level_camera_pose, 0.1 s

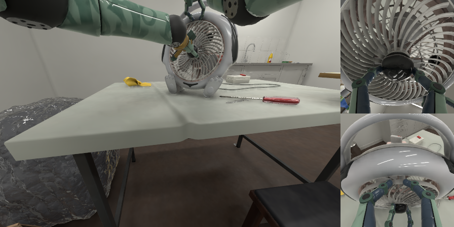R 96 -161 530, 37 58 72, 89 -2 -45, 15, tips 0 -12 97, 0 14 97. L 87 -53 500, 45 15 88, -58 -70 42, 41, tips 0 26 96, 0 -25 97. Head -10 23. Camera 878, 0 39 92, 100 0 0
R524460383537558572589498455015t500500500i500500500 L522487375545515588442430542041t500500500i500500500 E500500

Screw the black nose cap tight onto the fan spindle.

R524460383537559572589498455014i500499500 L521488376545515588478406527025t500486497i500524493
